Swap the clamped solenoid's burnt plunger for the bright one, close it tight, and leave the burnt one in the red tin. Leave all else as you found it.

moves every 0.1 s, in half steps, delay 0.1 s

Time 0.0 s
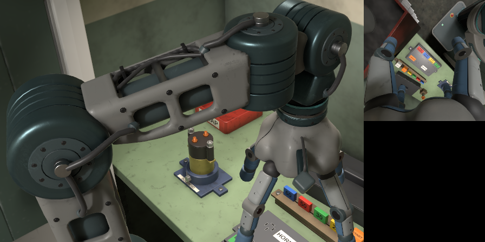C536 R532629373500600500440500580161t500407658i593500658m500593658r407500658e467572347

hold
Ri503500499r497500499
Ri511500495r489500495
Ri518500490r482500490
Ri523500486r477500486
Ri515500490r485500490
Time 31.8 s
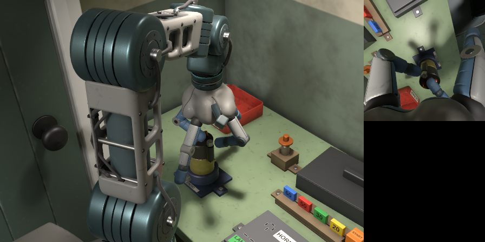C536 R506664452500600500422500562022t500479627i617500644m500520628r383500644e478573391

R500500500500604500500r495500496
R500498500500604500500i503500497
R500498500500604500500r498500498
R500500500500602500500r499500499e495498506
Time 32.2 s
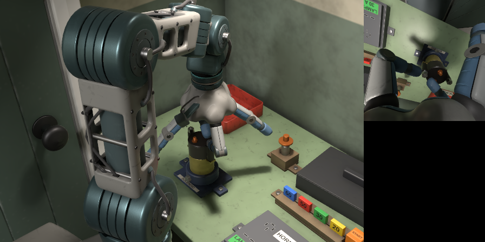C536 R506664452500600500486500599022t500479627i623500638m500520628r377500639e475572392

R500500500500602500500
R500500500500604500500
R499500502500604500500
R500500500500602500500
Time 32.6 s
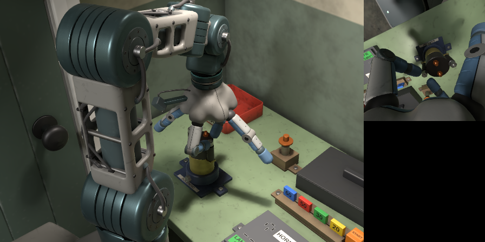C536 R506664452500600500558500581022t500479627i624500638m500520628r376500638e473572393

R501500498502602501500
R500500500502604501500
R500500500500604500500
R500500500500604500500
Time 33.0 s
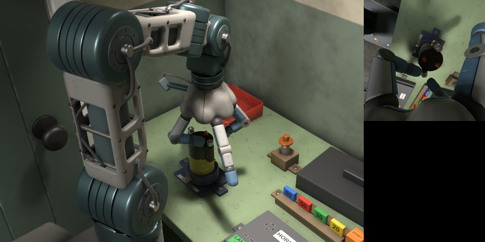C536 R506664452500600500598500519022t500479627i624500638m500520628r376500638e470572395

R500498500500602500500
R500498500500602500500
R500500500500602500500
R500500500500596500500
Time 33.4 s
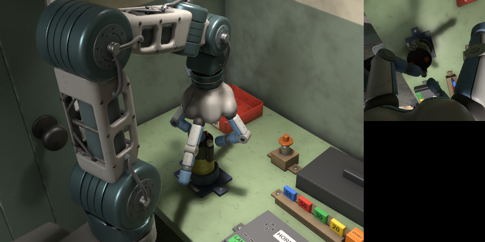C536 R506664452500600500585500447022t500479627i624500638m500520628r376500638e466572398

R500500500500562500500
R500500500500524500500
hold
hold
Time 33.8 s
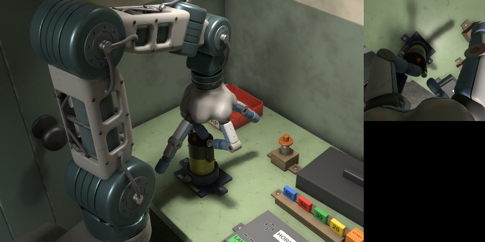C536 R506664452500600500559500420022t500479627i624500638m500520628r376500638e463572400

hold
Rt500505500m500495500
hold
Rt500505500m500495500
Rt500505500m500495500
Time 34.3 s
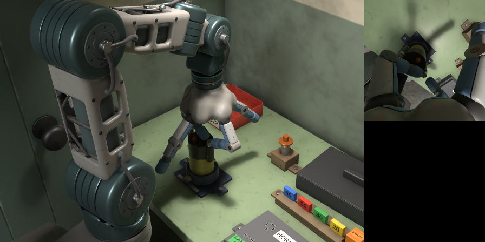C536 R506664452500600500560500420014t500484627i624500638m500516628r376500638e463572400

Rt500505500m500495500
Rt500505500m500495500
Rt500505500m500495500
Rt500501500m500499500
